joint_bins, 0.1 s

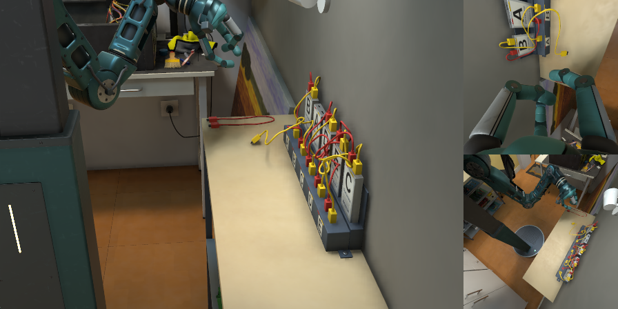R joints 47 21 120 -60 -89 -125, 278 -438 247, 0 -59 -81, 55 67 -49, 28, tips 0 16 118, 22 13 152, -22 13 153. Torso joints 670. Base. Camera -1016 -286 688, 87 -9 -48, -11 -99 0

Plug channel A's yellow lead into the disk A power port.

128 129 128 128 128 128 49 128 128 128 128 128 128 128 128 128 124 128 128 128
